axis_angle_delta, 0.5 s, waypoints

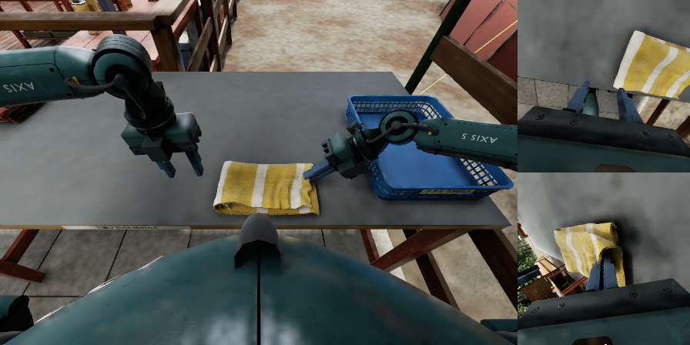R 422 -127 822, 0 69 -73, 1 -73 -69, 3. L 375 152 904, 0 -9 -100, 0 -100 9, 49. Base. Head 0 52. Camera 104 0 1242, 62 0 -79, 0 -100 0

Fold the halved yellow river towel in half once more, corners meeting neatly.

right position: -0.1 0.1 0.1; rotation: -0.05 0.01 -1.00 0.4; gripper: 2.2
left position: 0.0 0.0 0.0
base: 0.0 0.0 0.0
